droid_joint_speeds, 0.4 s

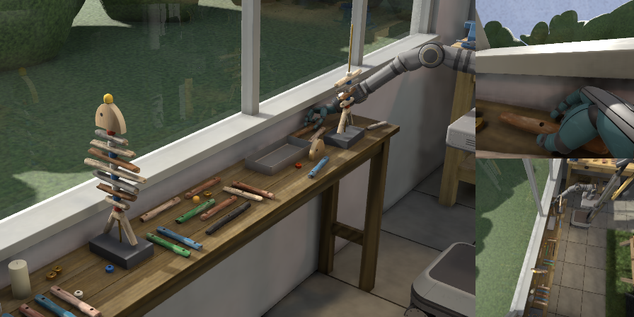R joints -10 75 8 57 98 24 -60, 667 278 22, 1 77 -63, 100 -1 0, 19, tips 13 18 105, 12 62 106, 5 36 62. Torso joints 518. Base. Camera -591 2238 957, 58 -70 -42, -77 -64 0

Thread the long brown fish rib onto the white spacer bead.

[-0.05, 0.10, 0.01, -0.12, -0.01, -0.04, 0.02, 0.76, 0.000, 0.000, 0.000, 0.000, 0.000, 0.000, 0.000, 0.000, 0.000, 0.000, 0.000, 0.000, 0.000]
